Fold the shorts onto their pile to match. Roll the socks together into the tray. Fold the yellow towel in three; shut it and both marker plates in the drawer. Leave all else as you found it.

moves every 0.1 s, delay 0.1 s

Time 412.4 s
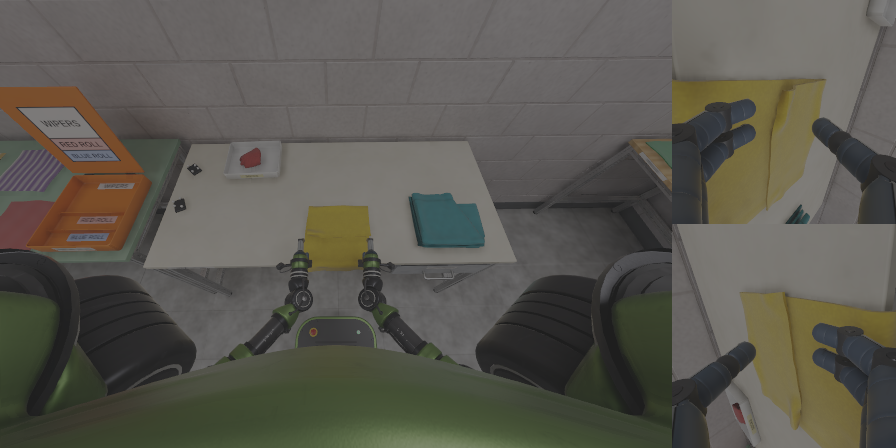C561 R532708335504564576497577436046t500468645i512531647m488531647e577648220 L467708335496564577496423564046t500532646i512469647m488469647e424648219 E500562

hold
L500500500
hold
hold
L498498504497498496500
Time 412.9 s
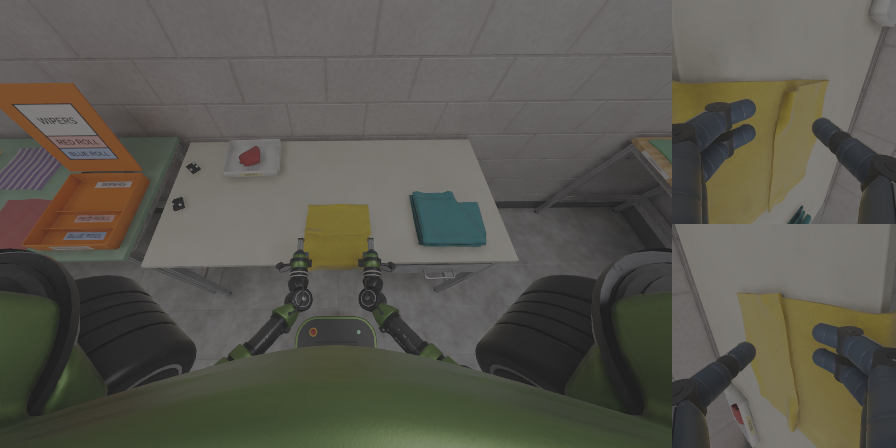C561 R532708335504564576497576436046t500468645i512531647m488531647e577647220 L467708335496564577496423564046t500532646i512469647m488469647e424647219 E500562

L496496507494496493500
L495494510492495490500
L495494511492495490500
L494493511492495489500
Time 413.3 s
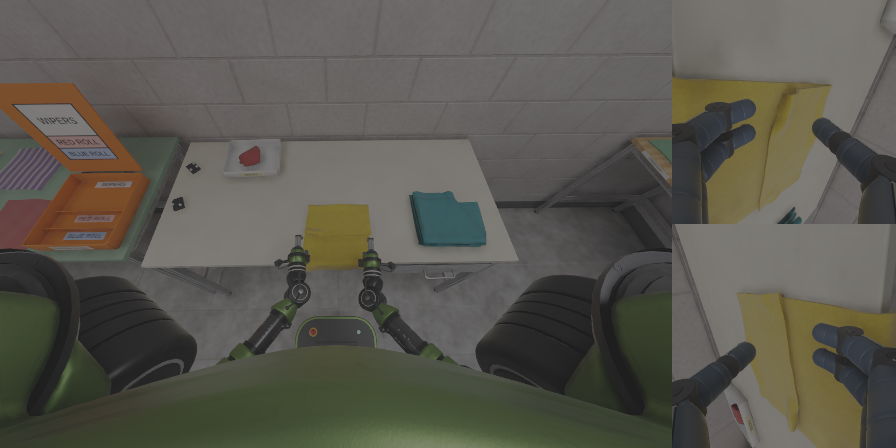C561 R532708335504564576497577436046t500468645i512531647m488531647e577647220 L466706338499570571485430570046t500532646i512469647m488469647e428647217 E500562

L494494511491494489500
L494494511491494489500
L495494512491494489500
L495494512490494488500
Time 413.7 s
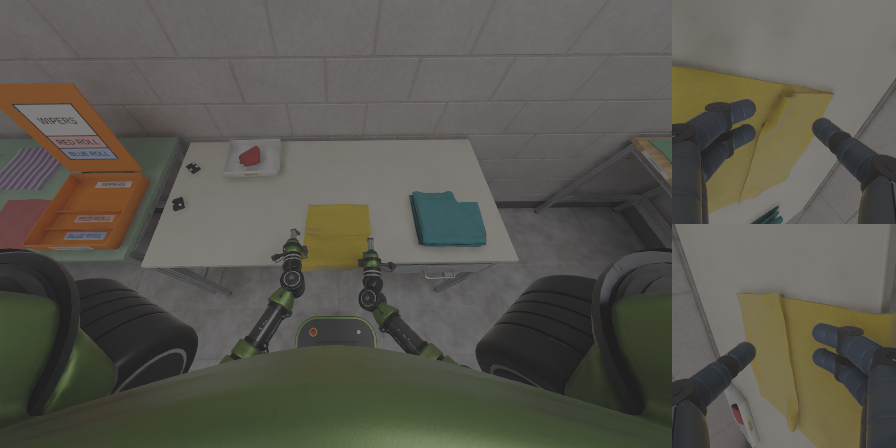C561 R532708335504564576497577436046t500468645i512531647m488531647e577647220 L463705342505578563471441575046t500532646i512469647m488469647e432648218 E500562

L495495512490494488500
L495496511490494487500
L495496511489493487500
L496497510489493486500
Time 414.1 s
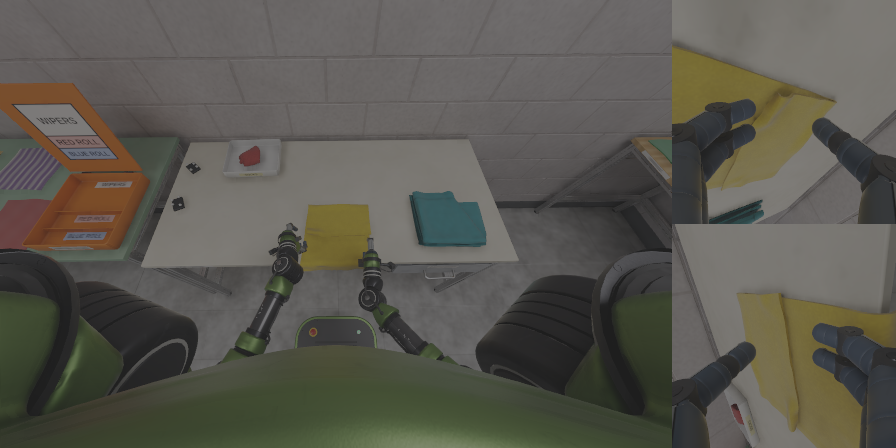C561 R532708335504564576497576436046t500468645i512531647m488531647e577647220 L462703346513584553456456579046t500532646i512469647m488469647e437650221 E500562

L497497510489493486500
L498499510488491487500
L499499510487490488500
L500500510486489489500
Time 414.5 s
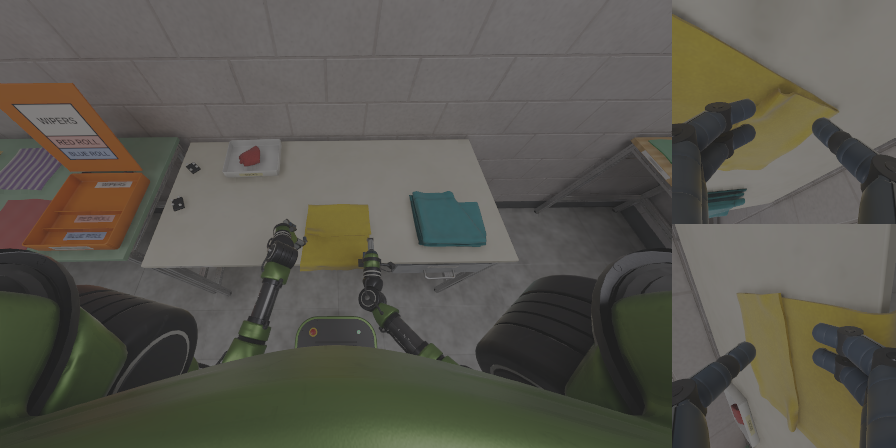C561 R532708335504564576497576436046t500468645i512531647m488531647e577647220 L461703349522588543442476578046t500532646i512469647m488469647e441651228 E500562

L499500510486488489500
L499500510486488489500
L499500509486488489500
L500500509486488489500
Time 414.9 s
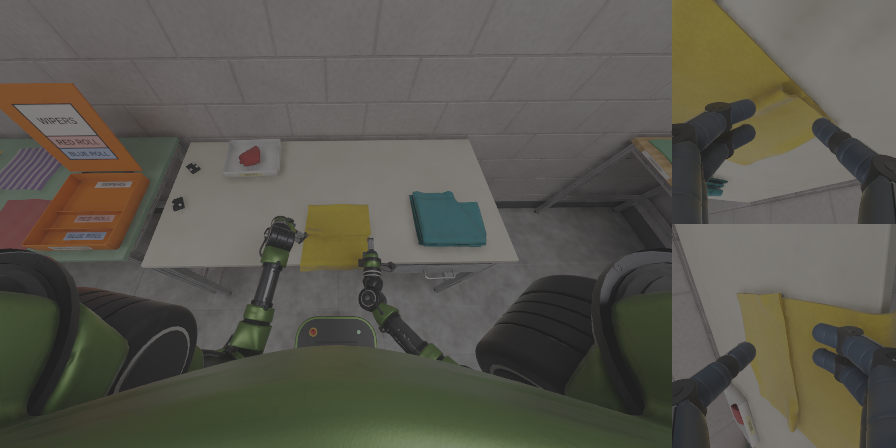C561 R532708335504564576497576436046t500468645i512531647m488531647e577647220 L461703353530590531429498571046t500532646i512469647m488469647e444653237 E500562

L499500510486487489500
L499501510486487489500
L498502509486488490500
L499503508486488490500
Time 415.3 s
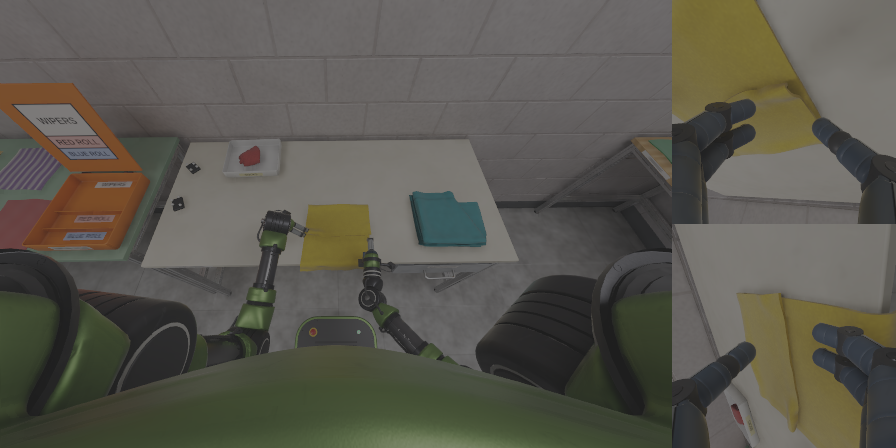C561 R532708335504564576497576436046t500468645i512531647m488531647e577647220 L461704356538590521421520557046t500532646i512469647m488469647e445653248 E500562

L499503507487488490500
L499503507487488489500
L499503506487489490500
L499503506488489490500
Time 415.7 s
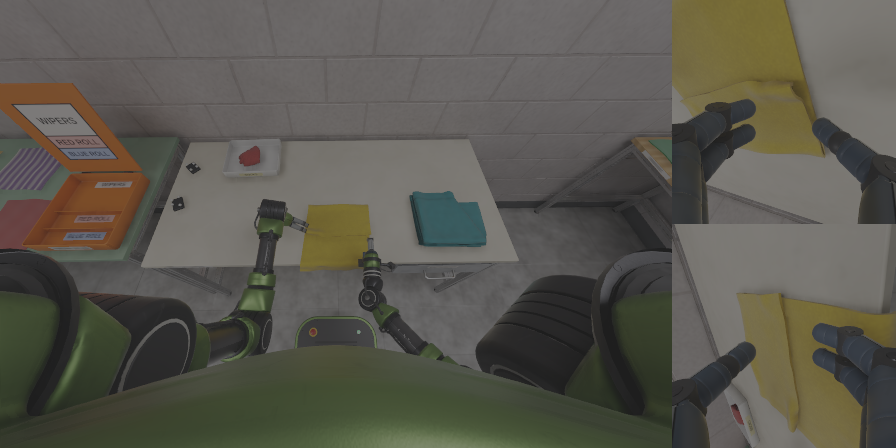C561 R532708335504564576497576436046t500468645i512531647m488531647e577647220 L461705359547587513417539540046t500532646i512469647m488469647e446653258 E500562

L499504505488490490500
L498505504489490491500
L499505503489490491500
L499505503489490491500
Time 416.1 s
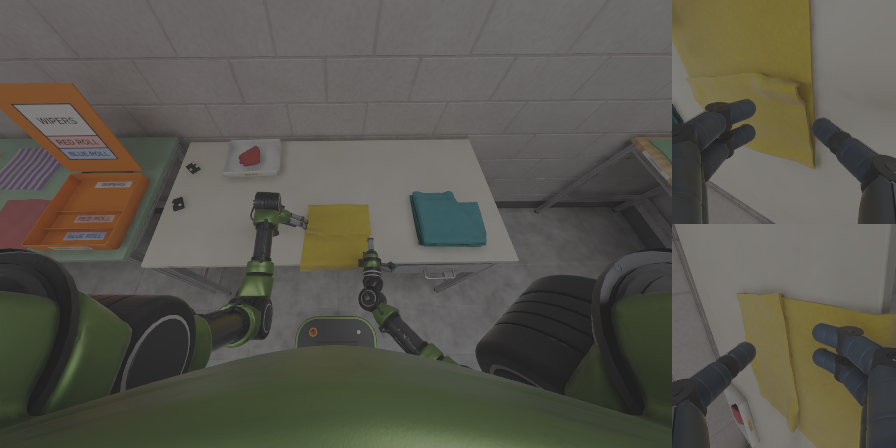C561 R532708335504564576497576436046t500468645i512531647m488531647e577647220 L461707360556582507419553523046t500532646i512469647m488469647e445651266 E500562

L499505502489491491500
L499505502490491492500
L499506501490491493500
L500507500491492493500
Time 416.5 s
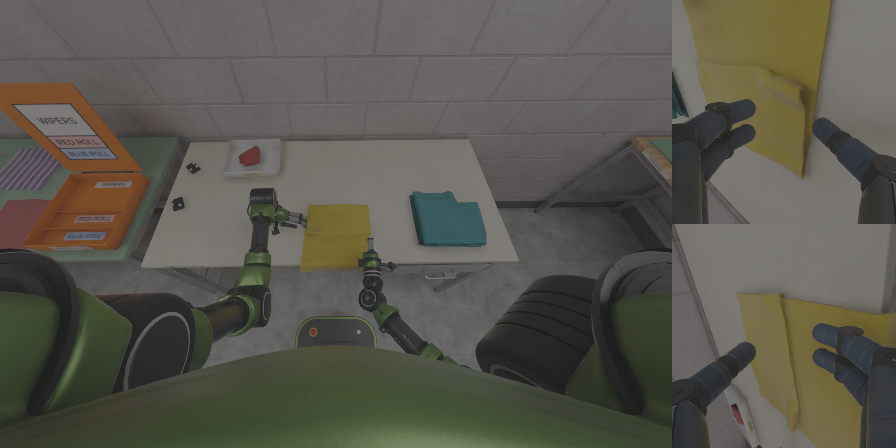C561 R532708335504564576497576436046t500468645i512531647m488531647e577647220 L461709361564577504423564506046t500532646i512469647m488469647e444650272 E500562

L502509499493494494500
L508518499496496496500
L514525499
L513521499
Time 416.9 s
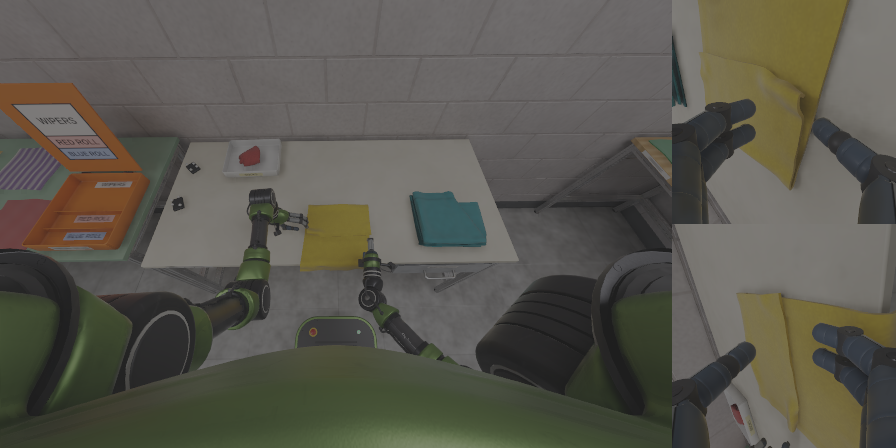C561 R532708335504564576497576436046t500468645i512531647m488531647e577647220 L463715361568573503427568497046t500532646i512469647m488469647e443649275 E500562

hold
hold
L500500499
hold
L500500499
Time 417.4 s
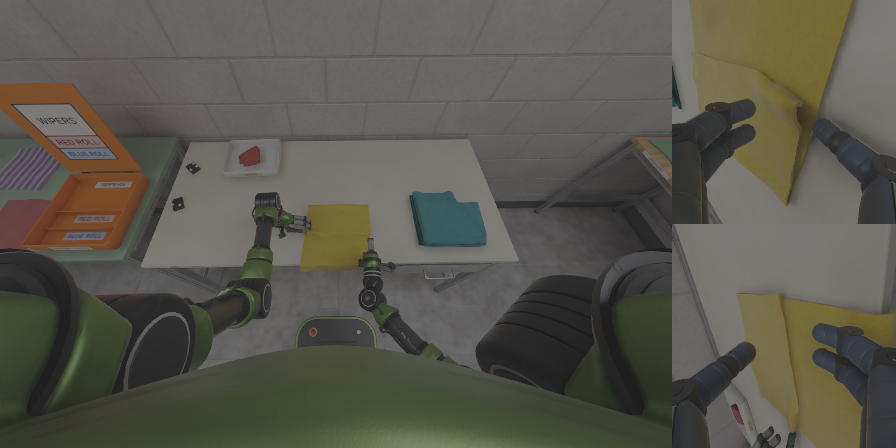C561 R532708335504564576497576436046t500468645i512531647m488531647e577647220 L465718361568573503427568497046t500532646i512469647m488469647e444649275 E500562

L501501500
L503502500
L505503500499500500500
L505502500
L506501500
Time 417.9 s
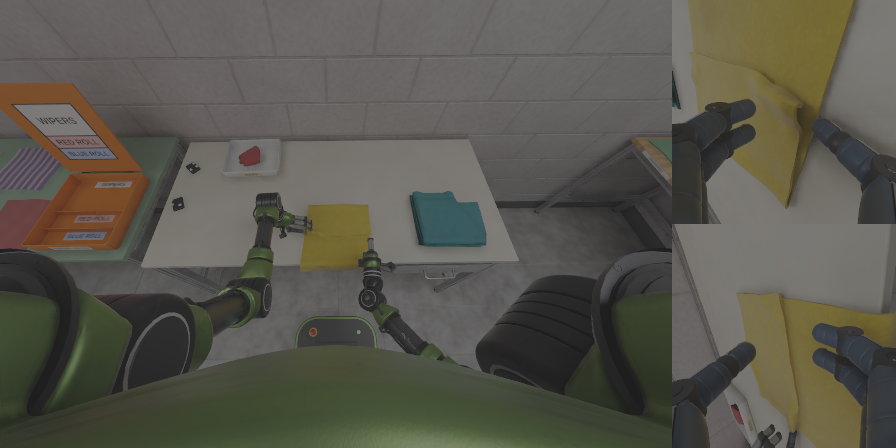C561 R532708335504564576497576436046t500468645i512531647m488531647e577647220 L466719362568573503427568497046t500532646i512469647m488469647e444649276 E500562

L506501499
L507500499
L508500499
L508499499
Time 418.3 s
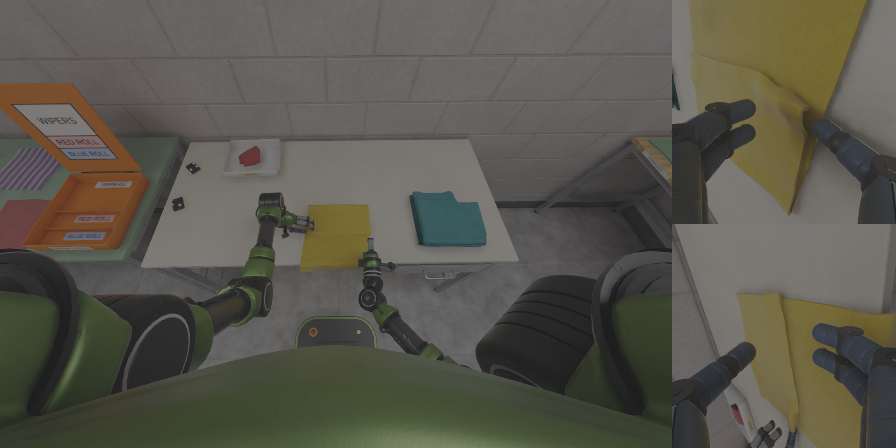C561 R532708335504564576497576436046t500468645i512531647m488531647e577647220 L469719362568573502427568497046t500532646i512469647m488469647e445649276 E500562

L508499499
L507499499
L507499499
L506499499
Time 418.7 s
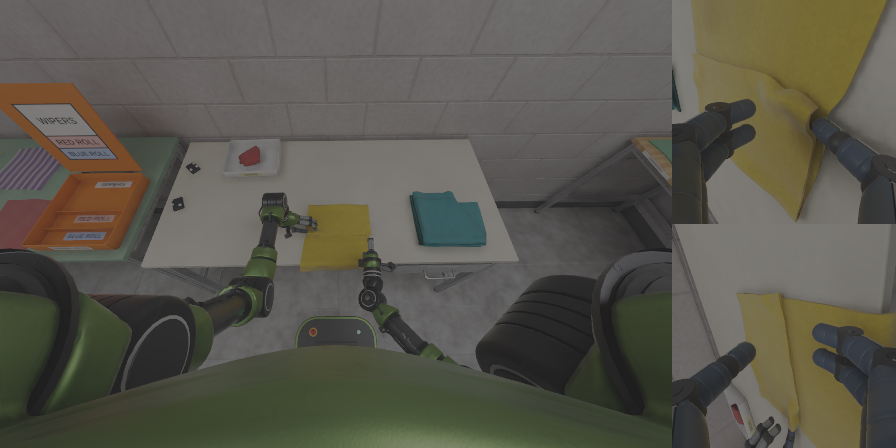C561 R532708335504564576497576436046t500468645i512531647m488531647e577647220 L471719362568573502427568497046t500532646i512469647m488469647e445649276 E500562

L506499499
hold
hold
hold
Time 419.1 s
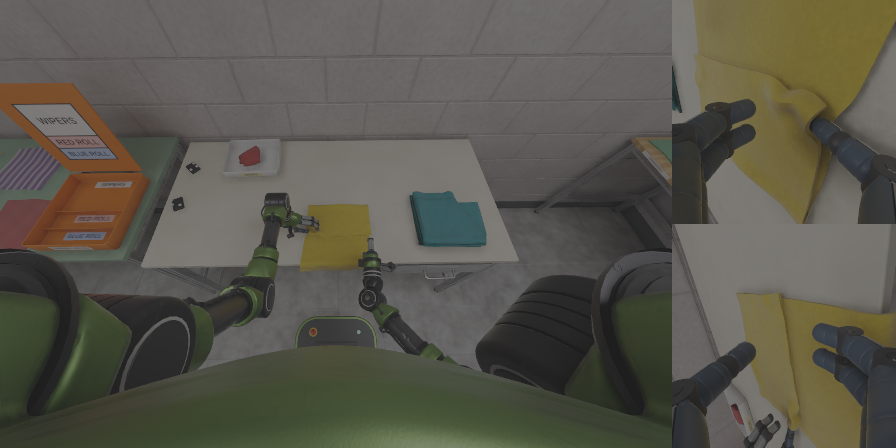C561 R532708335504564576497576436046t500468645i512531647m488531647e577647220 L473719362568573502427568497046t500532646i512469647m488469647e446649276 E500562

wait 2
L500496497
L499494494501500501500
L498494491
L497497489
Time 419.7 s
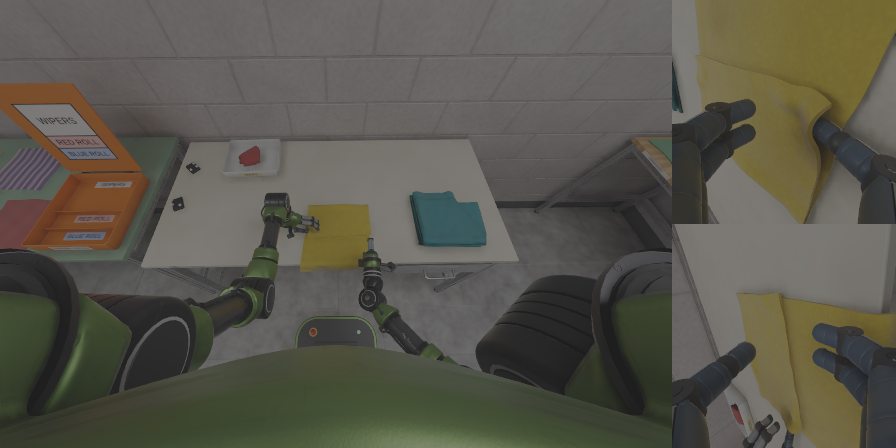C561 R532708335504564576497576436046t500468645i512531647m488531647e577647220 L473718361568573503427568497046t500532646i512469647m488469647e446649274 E500562

L496498488
L495499487
L494499487
L493500486
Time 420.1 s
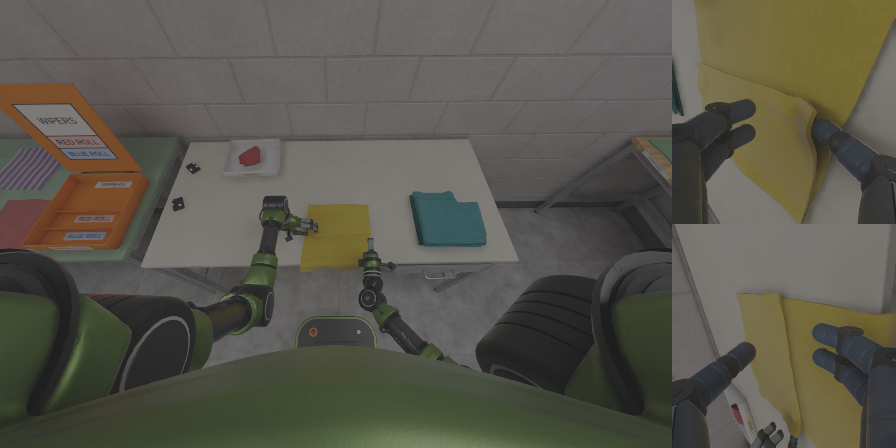C561 R532708335504564576497576436046t500468645i512531647m488531647e577647220 L471717357568574503426568497046t500532646i512469647m488469647e445651270 E500562

L492500486
L492500486
L491500486
L490498486
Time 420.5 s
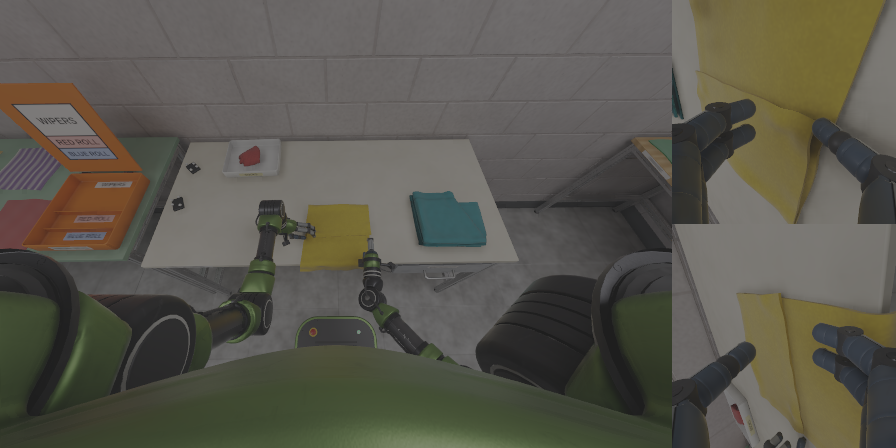C561 R532708335504564576497576436046t500468645i512531647m488531647e577647220 L469718352568574503426568497046t500532646i512469647m488469647e445652265 E500562

L490498488
L491496491
L492494493
L493492494
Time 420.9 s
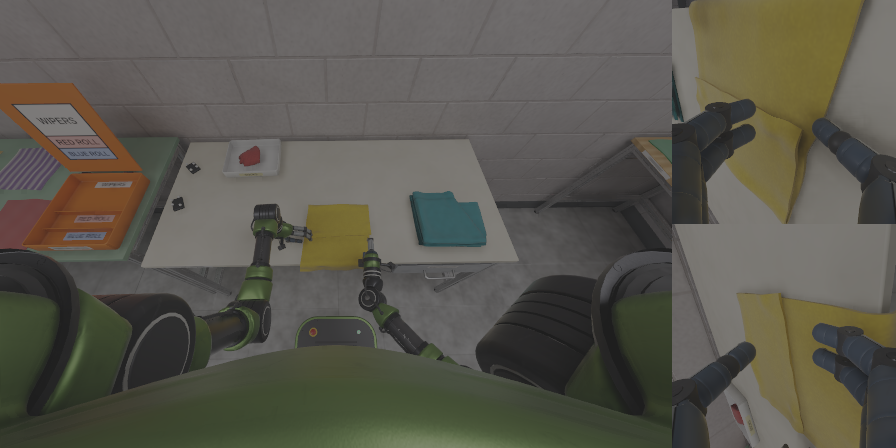C561 R532708335504564576497576436046t500468645i512531647m488531647e577647220 L465717348568574503426568497046t500532646i512469647m488469647e444652261 E500562

L494490496
L495488497
L496486498
L497486497
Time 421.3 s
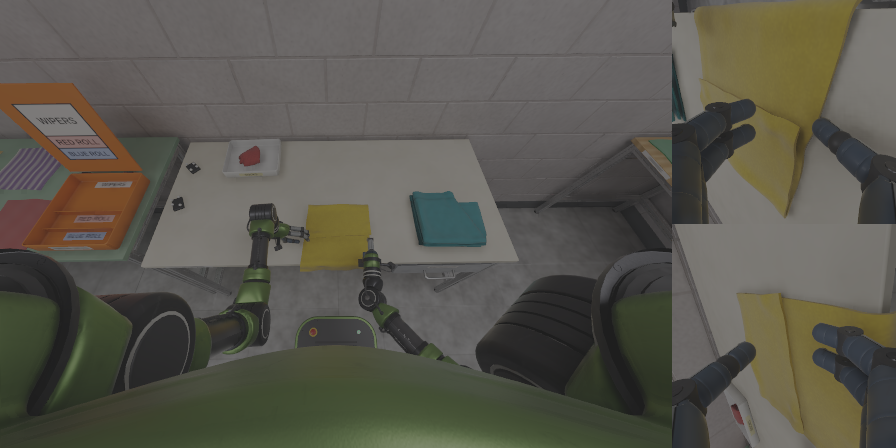C561 R532708335504564576497576436046t500468645i512531647m488531647e577647220 L463713347568574503426568497046t500532646i512469647m488469647e444652260 E500562

L498490498
hold
hold
hold
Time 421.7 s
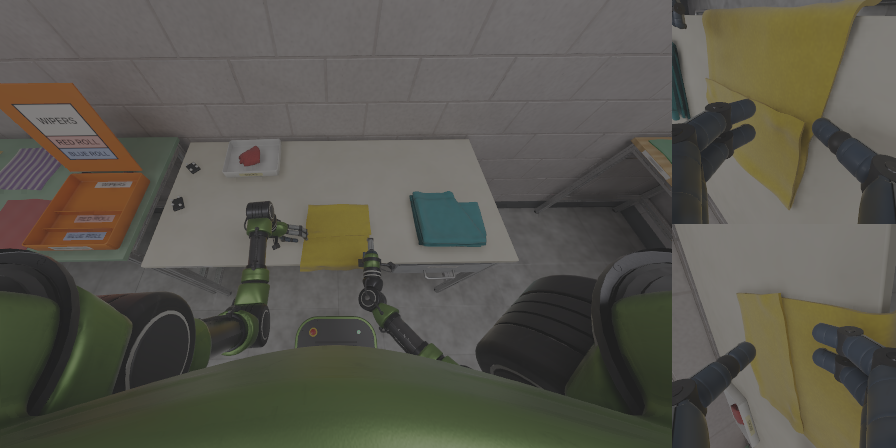C561 R532708335504564576497576436046t500468645i512531647m488531647e577647220 L462710347568574503426568497046t500532646i512469647m488469647e444653259 E500562

Rt500497500i500503500m500503500 L500497499503503502500t500503500i500497500m500497500
L499495499506506505500
L499494498509508507500
L499494498510508507500
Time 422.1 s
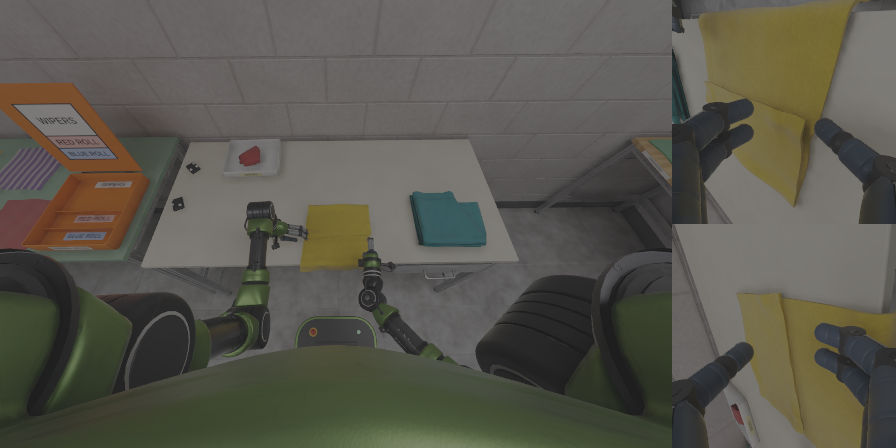C561 R532708335504564576497576436051t500465645i512534646m488533647e577647220 L462709346564577503423564505051t500535645i512467647m488467647e445653257 E500562

L500494498510508507500
L500494498510509508500
L500495498510509508500
L499495497510509508500
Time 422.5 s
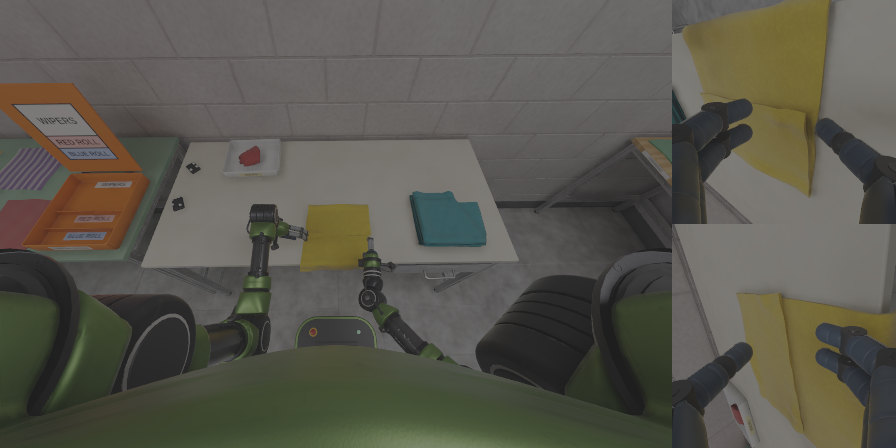C561 R532708335504564576497576436051t500465645i512534646m488534647e577647220 L462707346557582507419555521052t500535645i512466647m488466647e445653253 E500562

R500499498 L499495496510509508500
L499495496511509509500
L500495495512510509500
R499499498 L500496495512510509500
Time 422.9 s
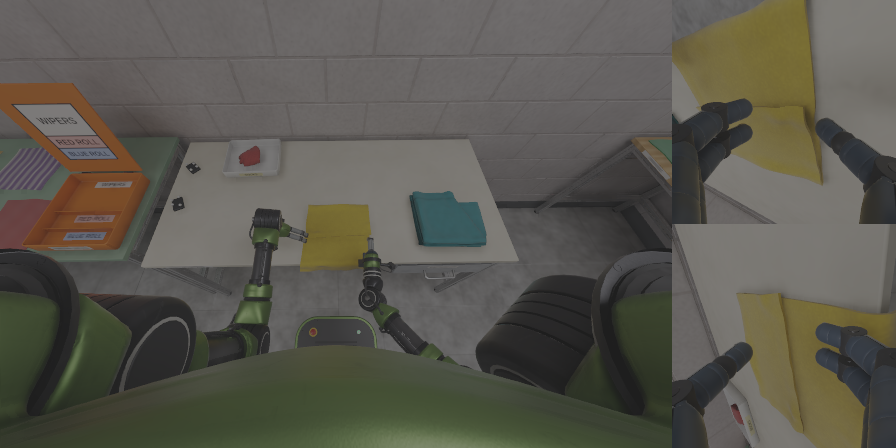C561 R532708335504564576497576436051t500465645i512534646m488534647e577647220 L461706345549586512417542537052t500535645i512466647m488466647e445653246 E500562

L500496495512511509500
R499500498 L500496495512511510500
R500500498 L501496494513511510500
R500500498 L501498493513511510500
